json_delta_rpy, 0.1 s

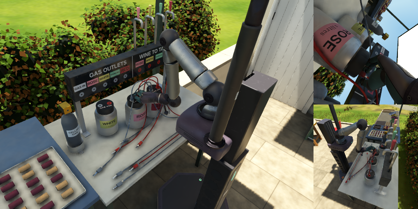R 519 68 231, 99 -16 -6, 16 99 -3, 23, tips 15 27 124, 24 66 125, 6 65 124, -10 40 65, -22 40 57. Base. Camera -288 766 993, 53 -57 -62, -70 -71 5

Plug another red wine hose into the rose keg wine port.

{"arm": {"grip": 0.27, "index": {"index_x": -0.8, "index_y": -1.2, "index_z": 0.2}, "middle": {"middle_x": 0.9, "middle_y": 1.4, "middle_z": 0.2}}}
